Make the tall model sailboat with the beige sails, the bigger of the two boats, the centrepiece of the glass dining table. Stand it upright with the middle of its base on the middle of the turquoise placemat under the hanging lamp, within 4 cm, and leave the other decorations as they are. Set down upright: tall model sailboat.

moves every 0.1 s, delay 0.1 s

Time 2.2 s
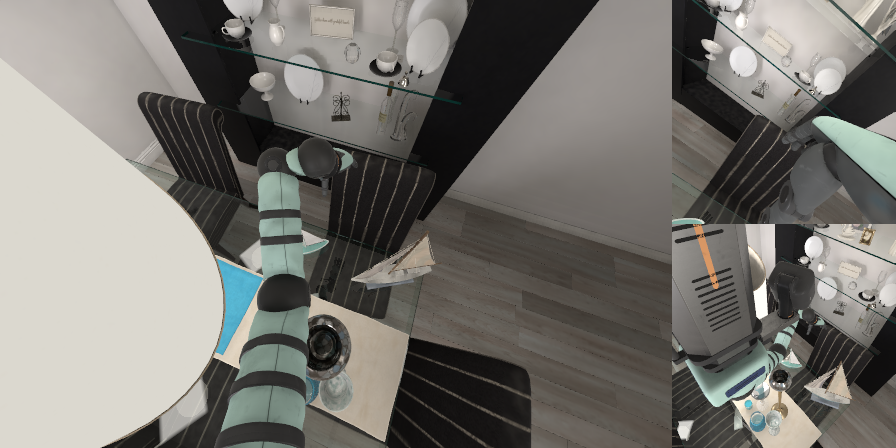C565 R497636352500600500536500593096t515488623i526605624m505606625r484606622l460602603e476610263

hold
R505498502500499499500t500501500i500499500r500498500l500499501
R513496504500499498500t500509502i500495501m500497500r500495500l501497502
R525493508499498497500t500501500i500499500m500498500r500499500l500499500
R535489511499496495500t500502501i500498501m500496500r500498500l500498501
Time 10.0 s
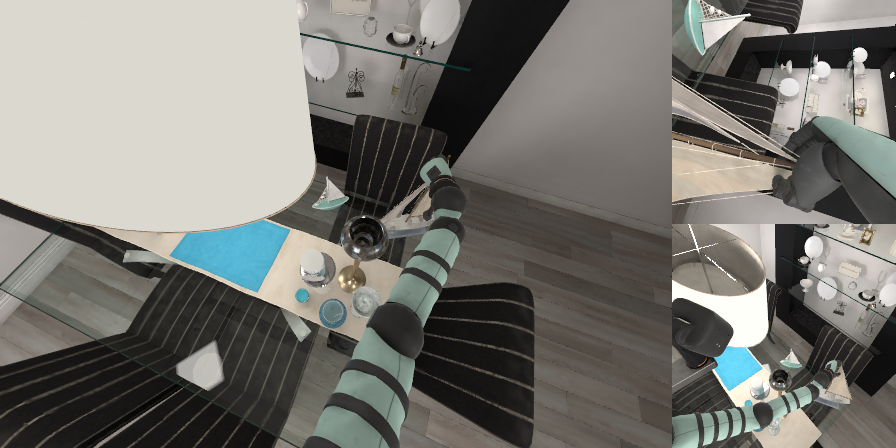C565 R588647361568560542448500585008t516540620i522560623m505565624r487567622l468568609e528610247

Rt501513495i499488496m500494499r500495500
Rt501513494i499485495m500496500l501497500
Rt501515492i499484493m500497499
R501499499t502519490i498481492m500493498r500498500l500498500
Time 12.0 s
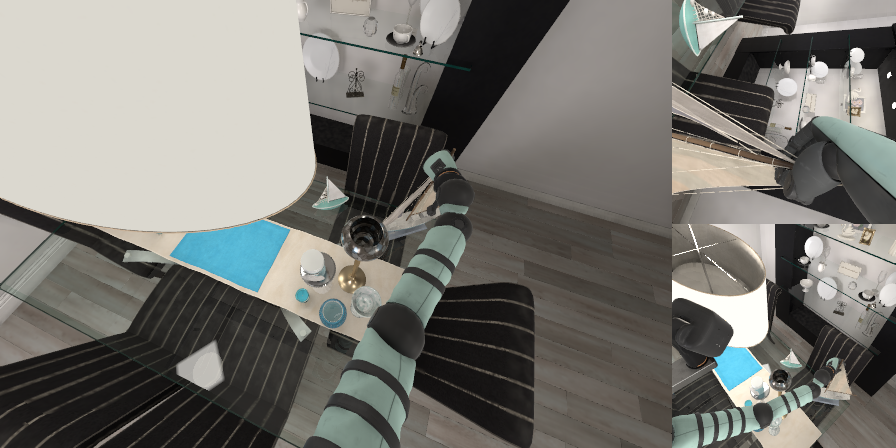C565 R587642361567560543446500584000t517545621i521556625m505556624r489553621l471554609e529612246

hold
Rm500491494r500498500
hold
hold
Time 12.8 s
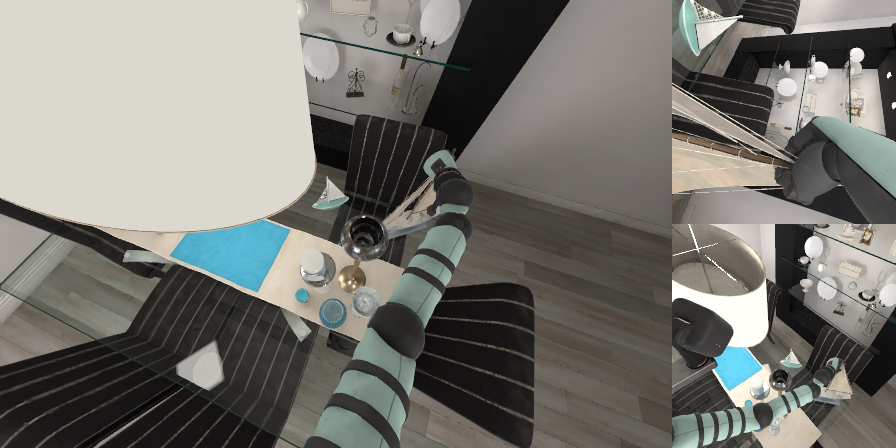C565 R587642361567560543446500584000t517545621i521556625m505556624r489553622l471554609e529612246

hold
hold
hold
hold
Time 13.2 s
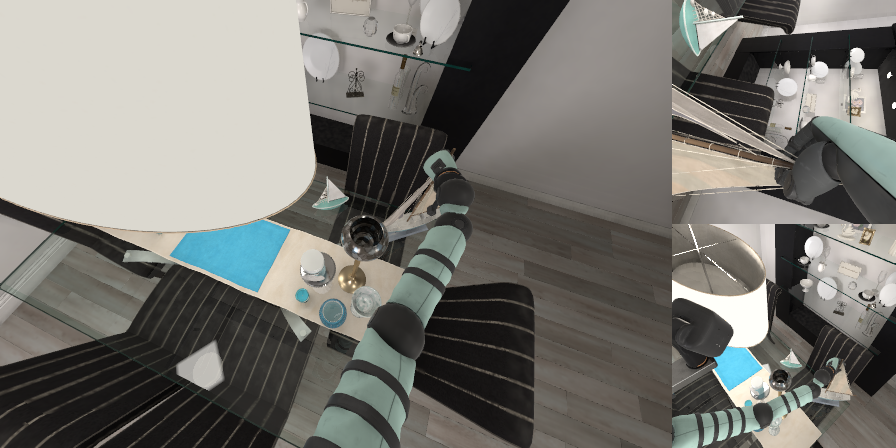C565 R587642361567560543446500584000t517545621i521556625m505556624r489554622l471554609e529612246

hold
hold
R498497501t502524487i498479490m500490495
R495494502
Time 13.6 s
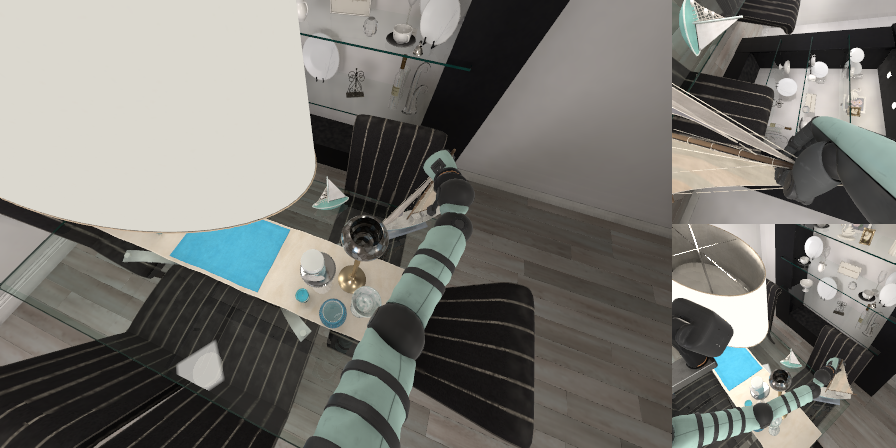C565 R587642361567560543446500584000t517545621i521556625m505556624r489553622l471554609e529612246

R491490502500501500500
R489488503
R485485503500501500500
R482482504500502500500
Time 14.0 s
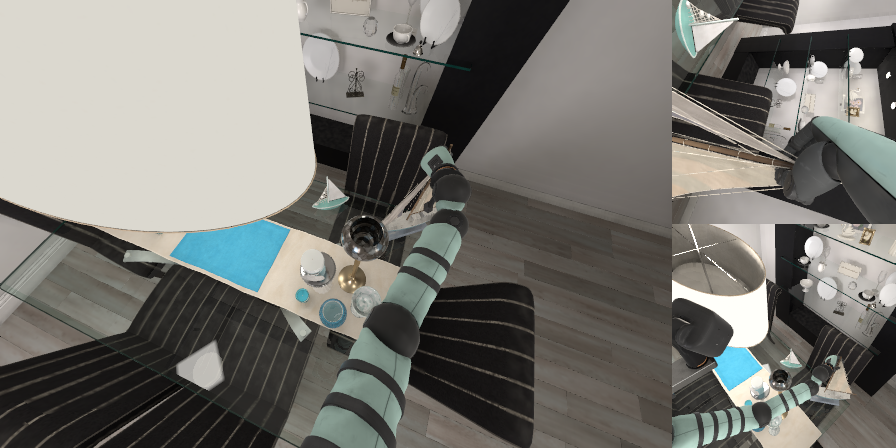C565 R584639362568560542447500585000t516545621i521556625m505556624r489554622l471554609e527614247

R476480505500502500500
R473477505500502500500
R469476505500502500500
R465476505500502500500
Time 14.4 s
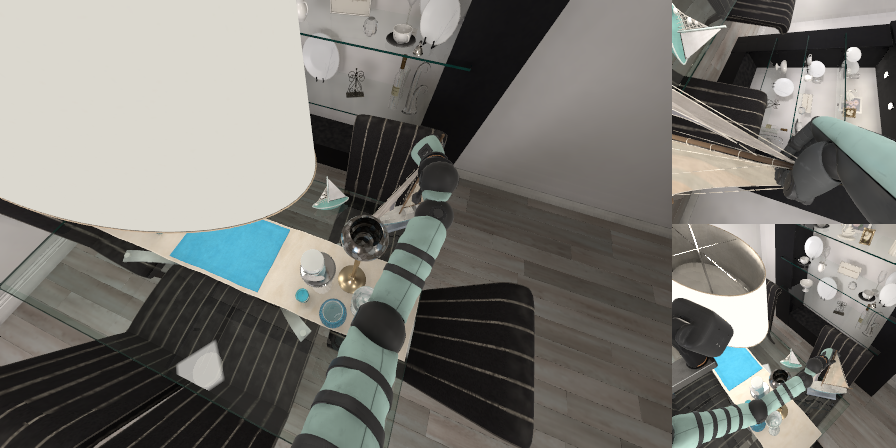C565 R574630363569560541449500586000t516545621i521556625m505556624r489553622l471554609e521616248

R462478504500502500500
R462482503
R463489501
R465493499m500489494r500499500
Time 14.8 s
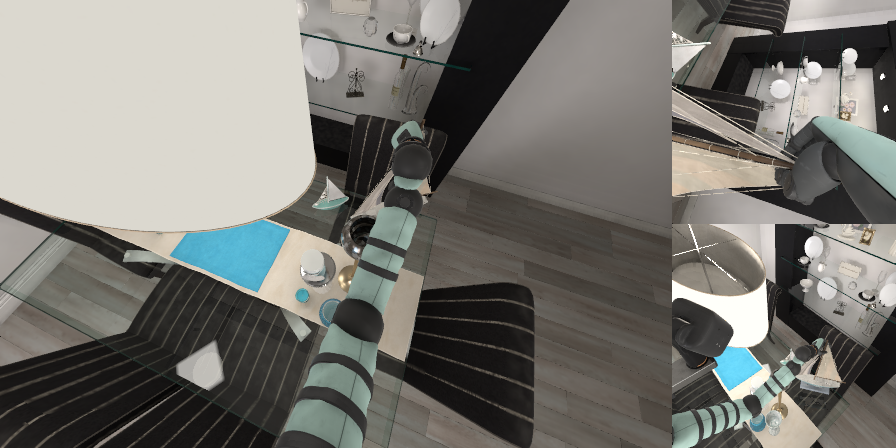C565 R558621365569561539451500587000t516545621i521556625m505556624r489553622l471554609e512619250

R464497498500499499500
R463501496500498499500
R461507493500496500500
R458511491500495500500
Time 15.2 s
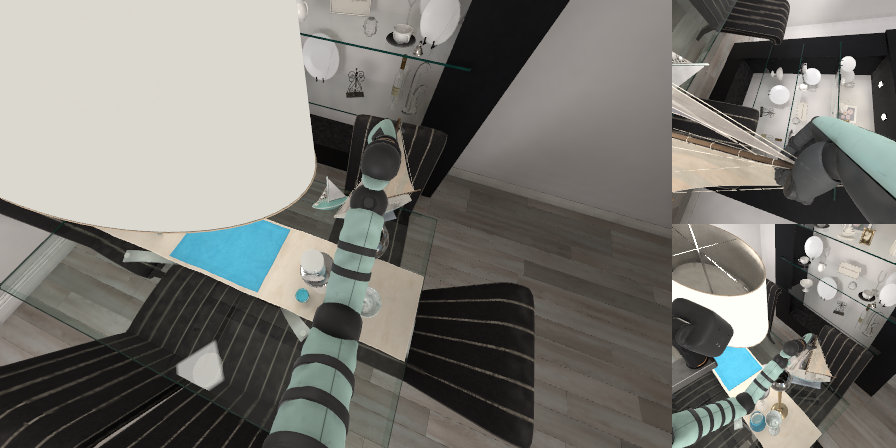C565 R542621364569560540450500587000t516545621i521556625m505555624r489554622l471554609e502623249

R456515488500494500500
R454516486500493500500
R455516484500492500500
R454515484500491500500
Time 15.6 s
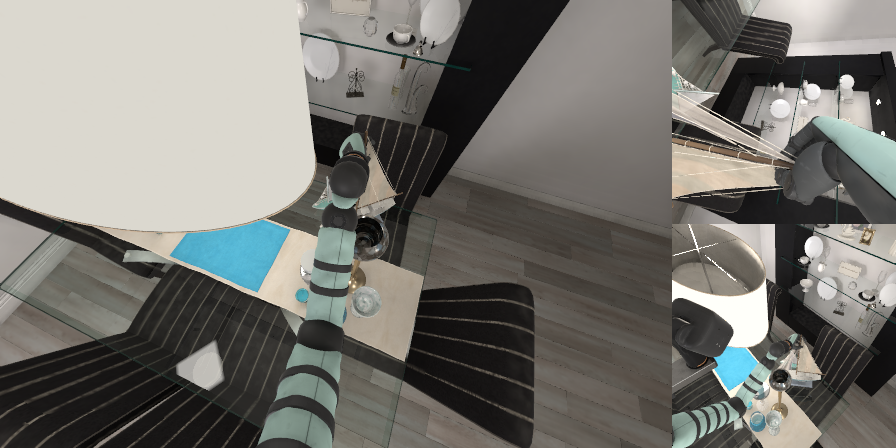C565 R522627359565560546442500582000t516545621i521556625m505556624r489554622l471554609e494631242

R454514483500490500500
R453512483500490500500
R453510483500490500500
R453509484500490500500
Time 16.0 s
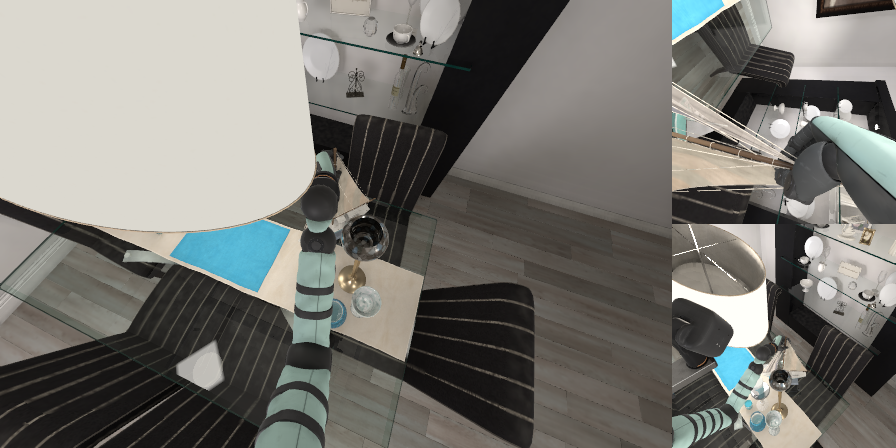C565 R499634350557560556430500571000t516545621i521556625m505555624r489554622l471554609e487639230

R452508484500490500500
R451506485500490500500t502524487m500489493r500500501
R451504486500490501500
R451504487500490501500
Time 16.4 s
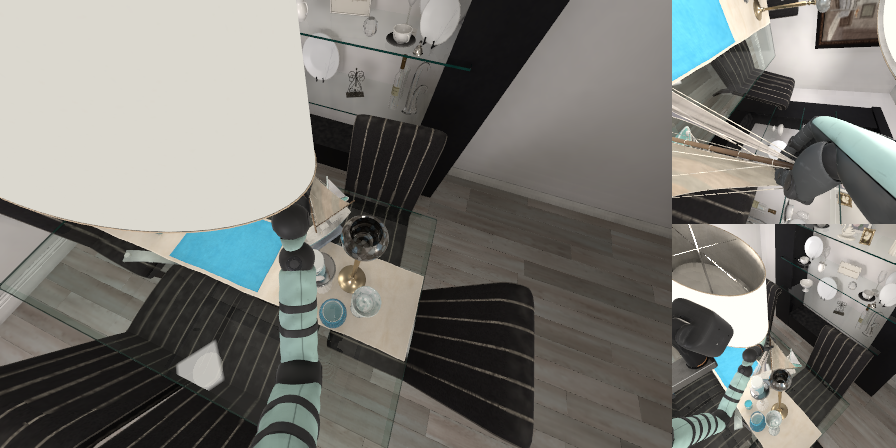C565 R480637344549560563421500561000t516545621i521555625m505556624r489554623l471554609e484642225

R451503488500490500500t501523488m500489494r500498498
R450503489500489500500
R450502491500490500500
R450502493500490500500r500495498
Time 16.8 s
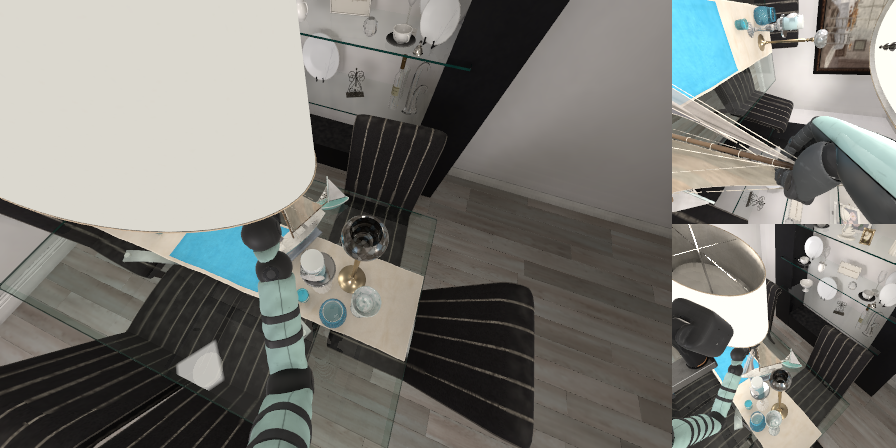C565 R458639339538560570412500548000t516545621i521555625m505555623r489553622l471554609e479643221

R449501495500490500500
R449501496500491500500
R448500497500491501500t502524487m500489493r500497499
R449500498500491501500
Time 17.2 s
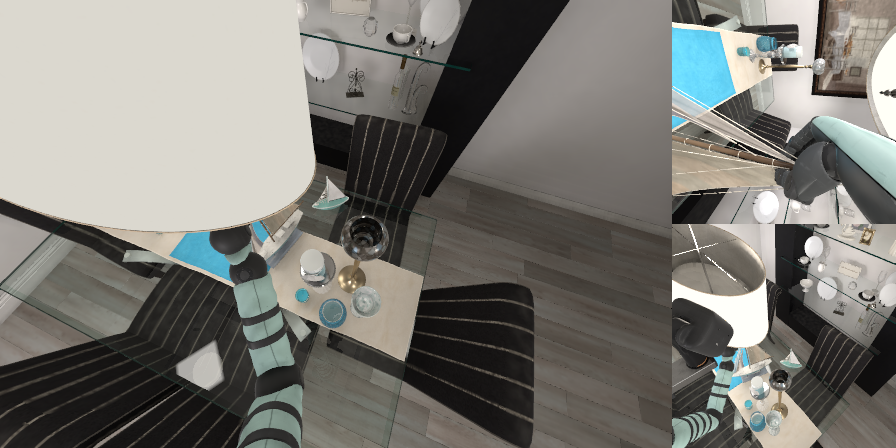C565 R435640336528560575406501535000t516544621i521555625m505555623r489553622l471554609e473642222

R449499501501491500500
R449500502500492500500r500498499
R449499505500492501500
R450499507500492501500
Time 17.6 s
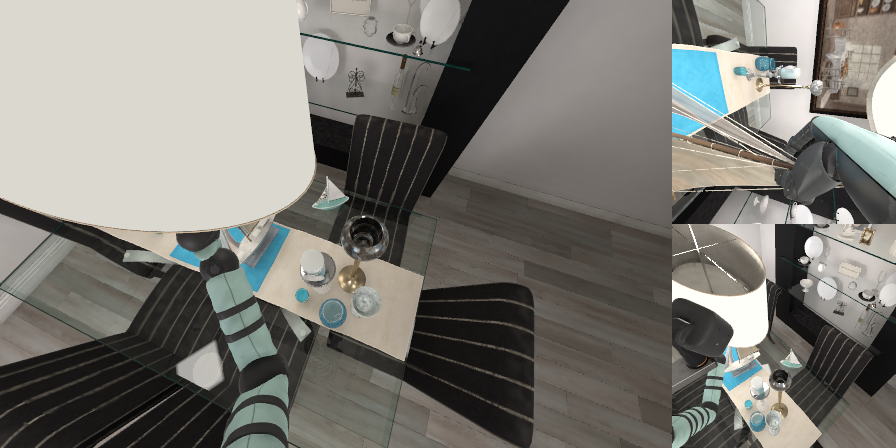C565 R412641336518560578403500523000t516544621i521555625m505555623r489552622l471554609e465639226

R453499508501493500500
R456498508501494500500
R460498508500494500500
R465498509500495500500
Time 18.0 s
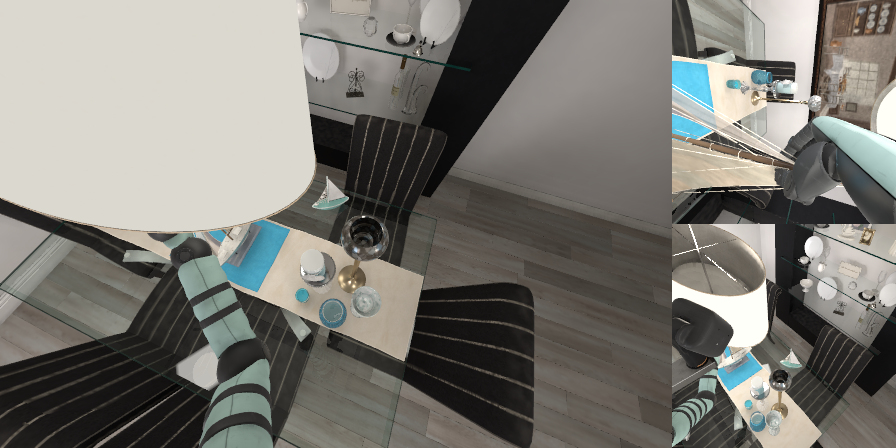C565 R388641340509560579401500511000t516544621i521555625m505555623r489553622l471554609e454630235

R470500509500496501500
R474501507500496501500i498479489m500489493r500499500
R480503506
R484505506501498500500
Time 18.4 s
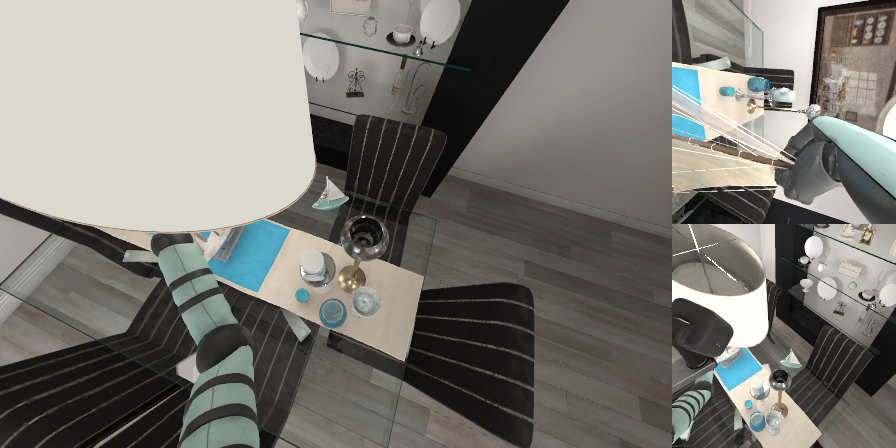C565 R376642343505561579400500506000t516544621i521555625m505555623r489553622l471554609e449625239

R488507504r500501500
R492507503500499500500
R496507501
R499506501t502523488i498480490m500490494r501493497
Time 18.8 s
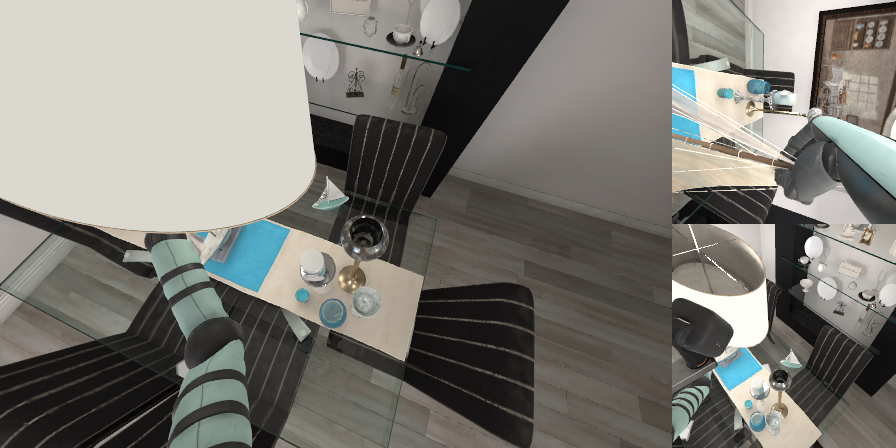C565 R371645345503560580400500504000t516544621i521555624m505555623r489554622l471554609e446621241

R499506500
R500505500t502524488m500489494r500496498
R500503500r500498499
R500502500
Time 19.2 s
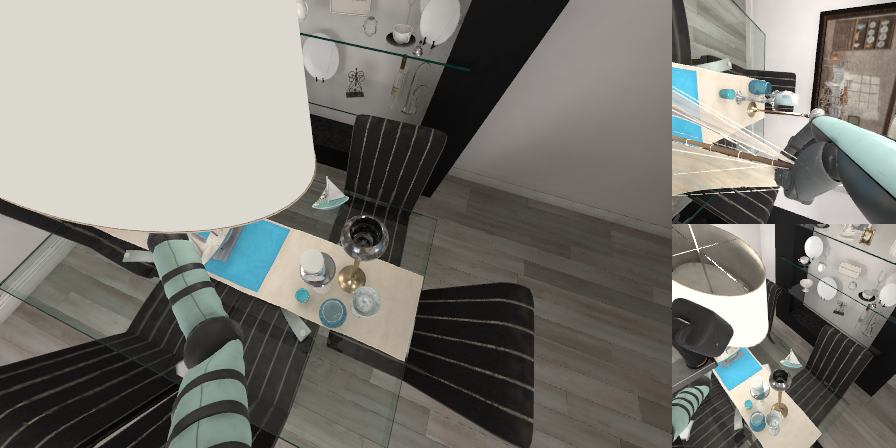C565 R370648345503560580400500504000t516544621i521555624m505555623r489552622l471554609e446621241

hold
hold
hold
hold
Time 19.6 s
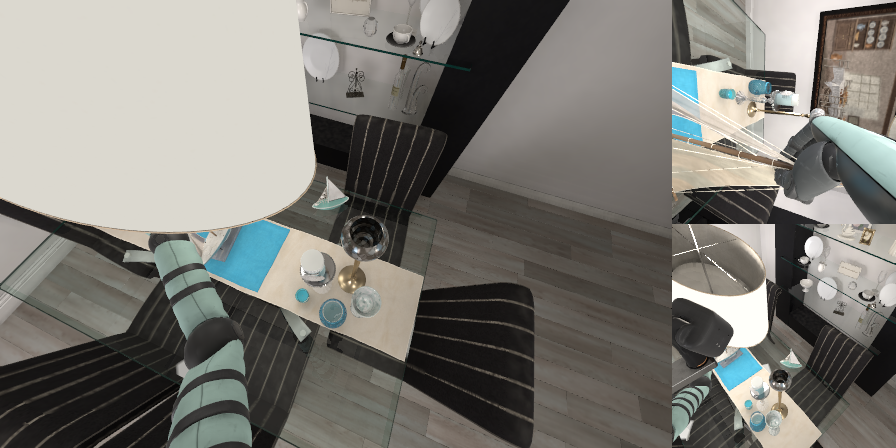C565 R371646349504560580400500505000t516544621i521555624m505555623r489552622l471554609e445619243

R500501500t501513495i499489496m500494497r500499500
Rt501500500i500499500m500499500r500499500
Rt500499500i500501500m500501500r500501500l500501500
hold
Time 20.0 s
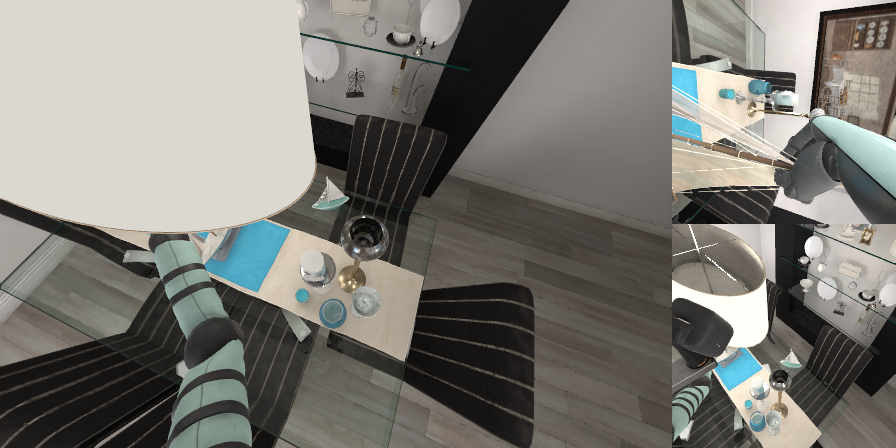C565 R371646349504560580400500505000t516543622i521556625m505555624r489553622l471554609e445619243

Rt500500499i500501499m500501499r500502500l500502500
Rm500501500r500502500l500502500
Rt500495500i500505500m500505500r500505500l499505500
Rt499487501i501510500m500511501r499508499l498508500
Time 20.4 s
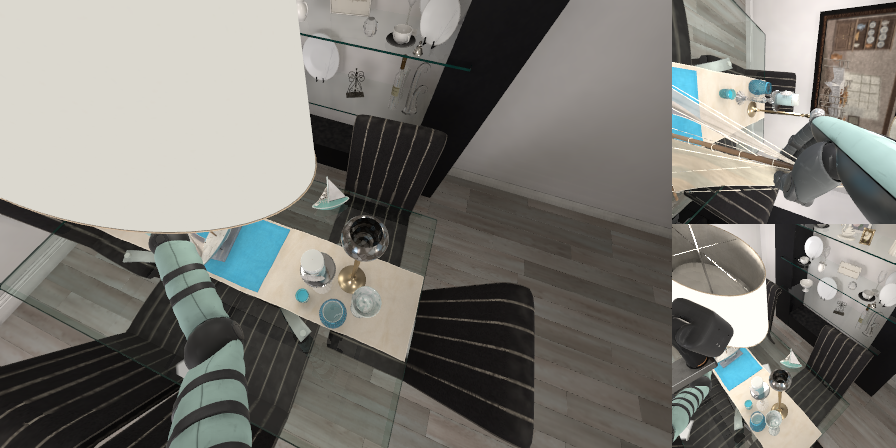C565 R371646349504560580400500505001t516541622i521557624m505557623r489555622l470556609e445619243

Rt499485502i501513500m500511501r499513500l497512500
Rt499489502i501508500m500507501r499509500l498510500
Rt500494502i500505501m500502501r499507500l499507500
R500500500i500501501m500501501
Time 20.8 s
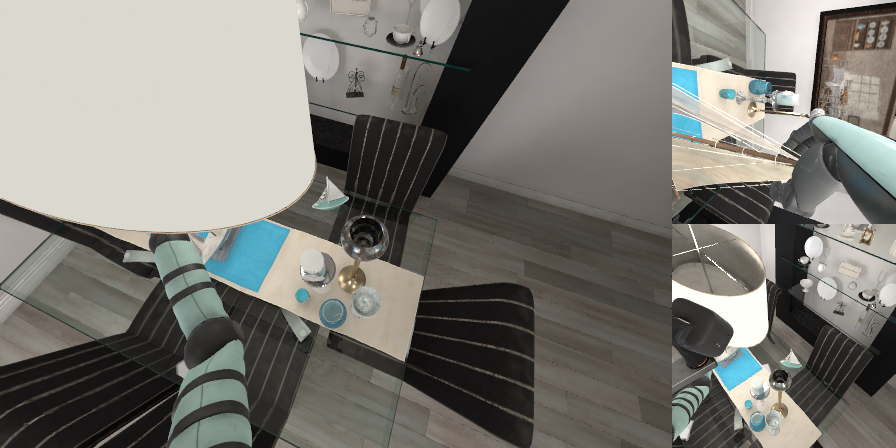C565 R371647349504560580400500505027t515527623i523570625m505568624r487567622l468568609e445619243

R500498498t500496501i500502501m500503501r500505500l499504500
R500496494i500501500m500503500
R500492488t500497500
R500489482t500496500i500503500m500504500r500504500l499504500
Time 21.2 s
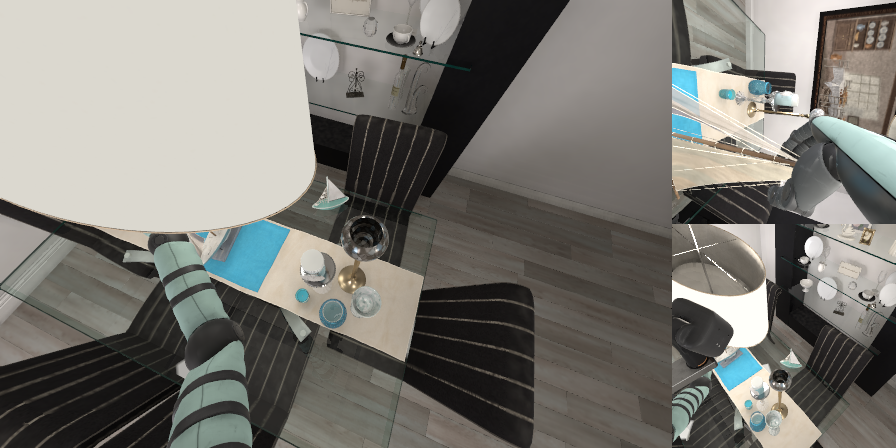C565 R371646347504560580400500505034t515523625i523573626m505571625r487572622l467573609e445620242

R499486475t500498500i500501500m500502500r500501500l500501500
R498484468t500496500i500504500m500504500r500504500l499504500
R498484464t500498500i500501500m500502500r500501500l500501500
R498486462500500500500t500495500i500504500m500504500r500504500l499504500
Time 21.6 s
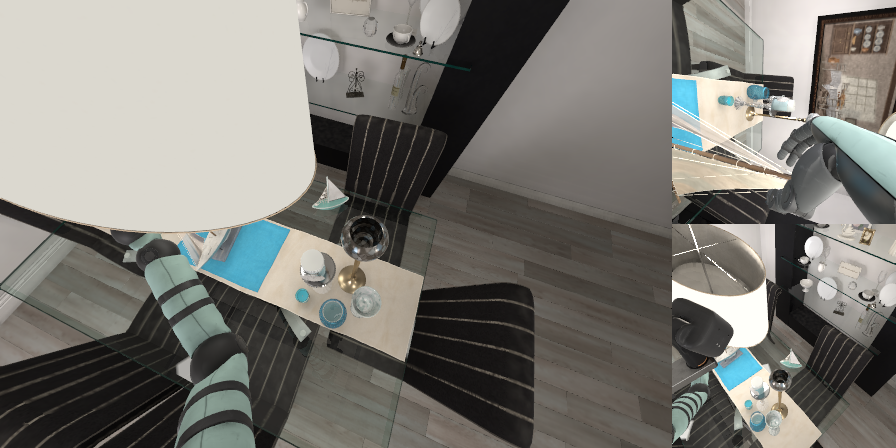C565 R370640337504560580400500505041t515519625i523575626m505575625r487575622l466575609e446626235

R499490464t500498500i500501500m500501500r500501500l500501500
R499493469t500496500i500504500m500504500r500504500l499504500
R499496477t500499500i500501500m500502500r500502500l500501500
R499498483t500496500i500504500m500505500r500505500l499504500
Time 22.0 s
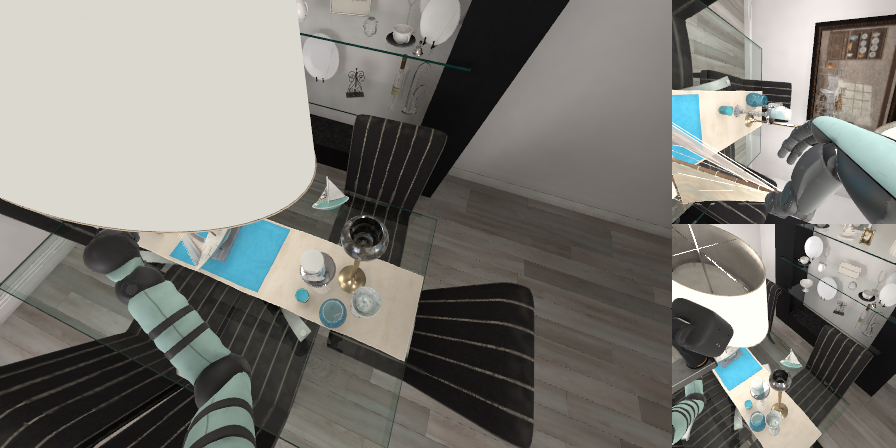C565 R370637317502560580400500503049t515515625i523579626m505579625r486579622l465580610e448635222

R500499490t500493500i501507500m500507500r499507500
Rt500492500i501508500m500507500r499507500l499504500
R500500500
R500500500
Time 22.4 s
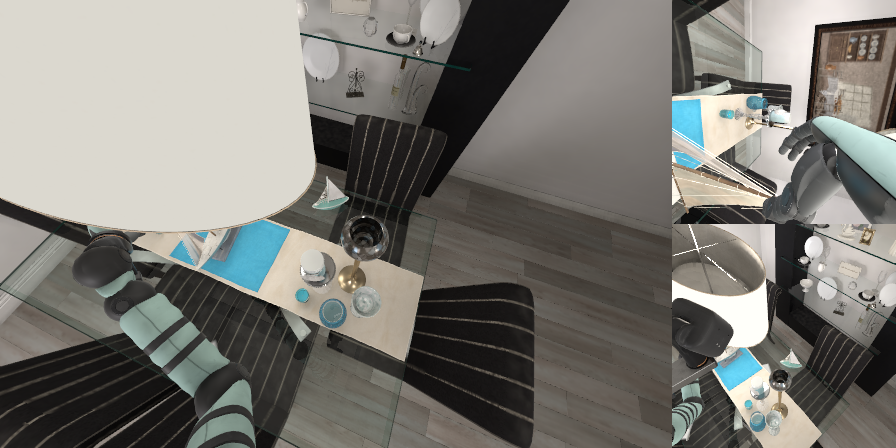C565 R369636313503560580400500503062t515509625i524585626m505586625r486586622l464583610e448636220

hold
Rl500501500
hold
hold
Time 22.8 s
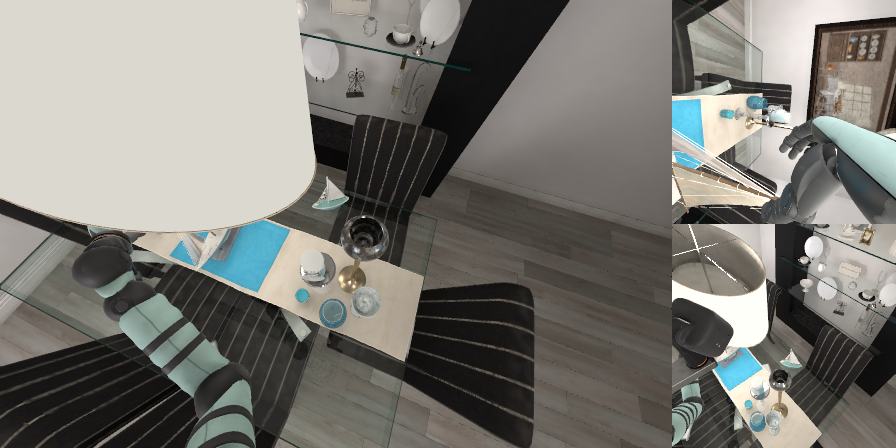C565 R370634316504560580400500505066t515506625i524587626m505587625r486587622l464585610e447633222

Rl500501500
hold
Rl500501500
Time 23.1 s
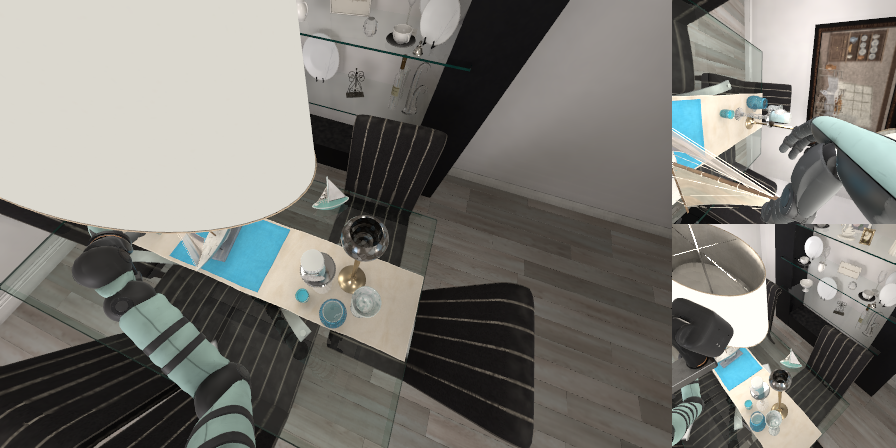C565 R370634316504560580400500505066t515506625i524587626m505587625r486587622l464586609e447633222

Rl500501500
Rl500501500
done
